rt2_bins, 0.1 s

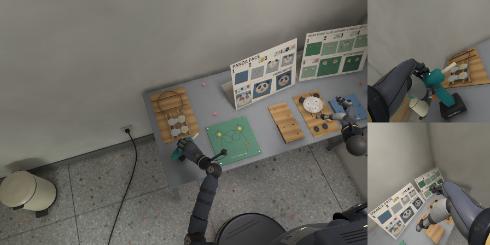R 476 -365 460, 75 10 -65, 24 -96 13, 96, tips 15 -12 123, 21 106 124, 4 106 125, -13 107 122, -28 104 102. L 675 185 151, 53 17 -83, -79 -25 -55, 35, tips 17 -25 124, 20 -75 125, 4 -75 125, -12 -75 121, -27 -70 109. Base. Camera 289 368 1440, 36 -16 -92, -43 -90 -1

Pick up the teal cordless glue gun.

0 128 128 128 128 128 128 0 128 128 128 128 128 128 128 128 128 128 128 128 128 128 128 128 128 141 128 128 128 200 128 128 128 128 129 128 128 129 128 128 128 128 128 126 128 128 128 128
